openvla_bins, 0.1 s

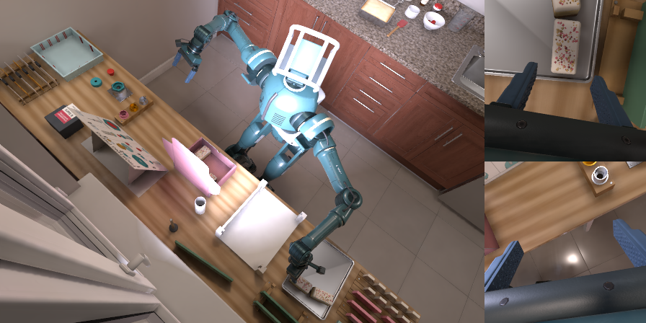R -294 -431 1390, -56 62 54, -57 -77 29, 110. L 238 462 1193, 15 66 74, -68 61 -40, 66. Base. Camera 1357, 14 -44 -89

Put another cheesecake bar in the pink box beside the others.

128 128 128 128 128 128 255 135 136 126 129 125 123 152 128 128 128
